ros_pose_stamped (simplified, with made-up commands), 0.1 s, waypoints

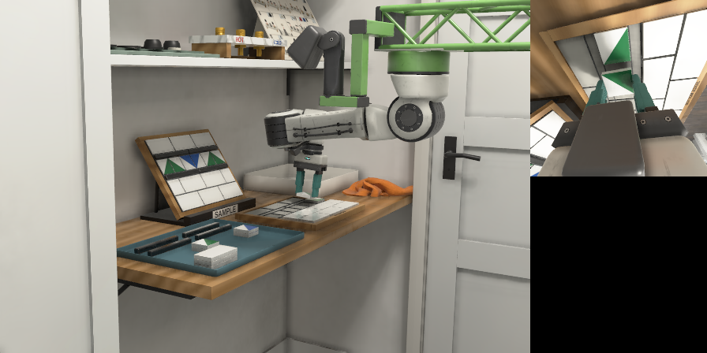R 809 -291 59, 7 9 -99, -99 -7 -8, 48. Base. Camera -282 1457 438, 58 -80 -16, -81 -58 1
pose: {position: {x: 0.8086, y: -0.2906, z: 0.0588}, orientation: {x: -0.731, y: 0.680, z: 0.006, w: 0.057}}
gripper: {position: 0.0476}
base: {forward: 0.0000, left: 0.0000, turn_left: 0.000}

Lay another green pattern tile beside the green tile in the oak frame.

pose: {position: {x: 0.8092, y: -0.2903, z: 0.0539}, orientation: {x: -0.731, y: 0.680, z: 0.004, w: 0.056}}
gripper: {position: 0.0382}
base: {forward: -0.0004, left: 0.0003, turn_left: -0.001}
